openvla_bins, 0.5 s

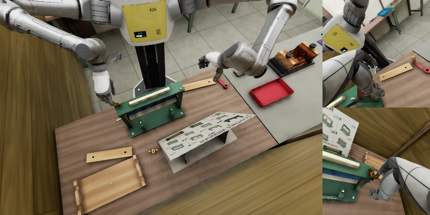R -232 -46 724, 5 45 89, 5 89 -45, 28, tips 14 21 134, 16 82 135, 7 47 80, -11 43 71. L 243 -176 735, 4 44 90, 40 81 -42, 77, tips 11 -5 134, 25 -97 136, 7 -98 136, -11 -98 131. Base. Camera 1687, -5 -44 -90

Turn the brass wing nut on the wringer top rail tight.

154 117 132 128 128 128 66 128 128 128 128 128 128 128 128 128 128 128 128 128 128 128 128 128 128 188 128 128 128 128 128 128 128 128 128 128 128 128 128 128 128
